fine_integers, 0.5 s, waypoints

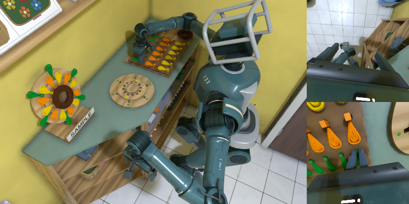R 493 -265 831, 1 1 -100, 22 97 1, 10. L 309 445 935, 0 -1 -100, 91 -40 0, 110. Base. Camera 192 827 1840, 12 -61 -78, -97 -23 3
49293,-26512,83138,3517,31138,120,982,30929,44473,93481,26255,17106,-90,11000,0,0,0

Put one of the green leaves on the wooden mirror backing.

48582,-25062,86657,5718,30788,121,0,30953,44503,93439,26328,17066,0,11000,-45,11,0
